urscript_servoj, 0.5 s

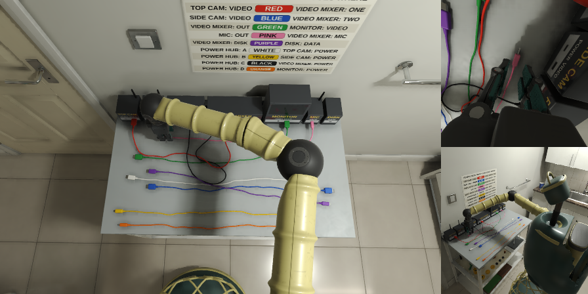R joints 98 15 72 82 -81 -75 -23, 812 80 47, 1 0 -100, 100 -4 1, 29. Torso joints 610. Base. Camera 371 -115 1119, 33 -1 -94, -4 -100 0
servoj([1.7036, 0.2687, 1.2558, 1.4388, -1.4108, -1.3077, -0.3987])
rq_move(189)
set_torso([0.610])
set_base([0.000, 0.000, 0.0000])

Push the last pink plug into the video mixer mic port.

servoj([1.6753, 0.2656, 1.2392, 1.4369, -1.4371, -1.2875, -0.3922])
rq_move(209)
set_torso([0.611])
set_base([0.000, 0.000, -0.0003])
